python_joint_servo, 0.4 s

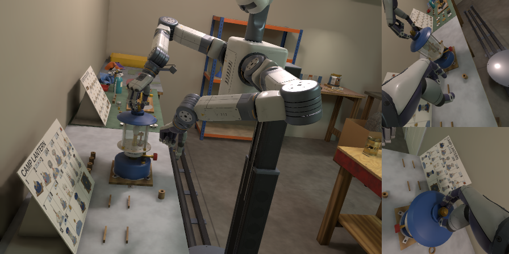R joints 104 30 -112 118 62 -47 57, 475 3 1130, 0 -1 -100, 71 71 -1, 27, tips 14 25 124, 24 68 125, 5 67 125, -10 43 56, -22 42 51. L joints 34 91 -56 129 105 -44 -50, 344 276 1063, 0 0 -100, -27 96 0, 27, tips 15 -18 125, 15 -76 125, 6 -43 74, -10 -40 66, -21 -39 60. Torso joints 862. Base. Camera 506 1325 1538, -18 -93 -33, -98 14 15
right.servo_j([1.815, 0.521, -1.958, 2.060, 1.081, -0.814, 0.998])
right.gripper.move(0.027)
right.move_thumb(0.014, 0.025, 0.124)
right.move_index(0.024, 0.068, 0.125)
right.move_middle(0.005, 0.067, 0.125)
right.move_ring(-0.010, 0.043, 0.056)
right.move_little(-0.022, 0.042, 0.051)
left.servo_j([0.593, 1.582, -0.980, 2.248, 1.834, -0.770, -0.875])
left.gripper.move(0.027)
left.move_thumb(0.015, -0.018, 0.125)
left.move_index(0.015, -0.076, 0.125)
left.move_middle(0.006, -0.043, 0.074)
left.move_ring(-0.010, -0.040, 0.066)
left.move_little(-0.021, -0.039, 0.060)
torso.move(0.862)
base.move(0.000, 0.000, 0.000)

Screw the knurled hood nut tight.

right.servo_j([1.814, 0.554, -1.976, 1.912, 1.692, -0.604, -0.022])
right.gripper.move(0.029)
right.move_thumb(0.015, 0.025, 0.124)
right.move_middle(0.006, 0.068, 0.125)
right.move_ring(-0.010, 0.041, 0.061)
right.move_little(-0.021, 0.039, 0.058)
left.servo_j([0.594, 1.579, -0.979, 2.249, 1.828, -0.773, -0.867])
left.move_thumb(0.015, -0.019, 0.125)
left.move_ring(-0.010, -0.040, 0.067)
